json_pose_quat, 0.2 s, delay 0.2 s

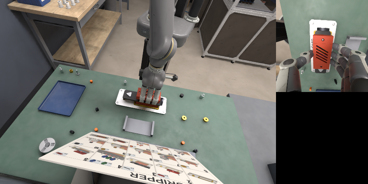R 416 137 93, 0 0 -100, 95 31 0, 52, tips 0 -38 175, 30 37 177, 0 37 178, -30 37 178. Base. Camera 817 231 641, -56 -22 -80, -47 88 9
{"arm": {"position": [0.416, 0.137, 0.093], "rotation": [0.000, 0.588, 0.809, 0.003], "gripper": 0.052, "thumb": [0.000, -0.038, 0.175], "index": [0.030, 0.037, 0.177], "middle": [0.000, 0.037, 0.178], "ring": [-0.030, 0.037, 0.178]}, "base": [0.000, 0.000, 0.000]}

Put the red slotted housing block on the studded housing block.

{"arm": {"position": [0.416, 0.137, 0.084], "gripper": 0.037, "thumb": [0.000, -0.014, 0.168], "index": [0.030, 0.023, 0.175], "middle": [0.000, 0.023, 0.175], "ring": [-0.030, 0.022, 0.175]}}
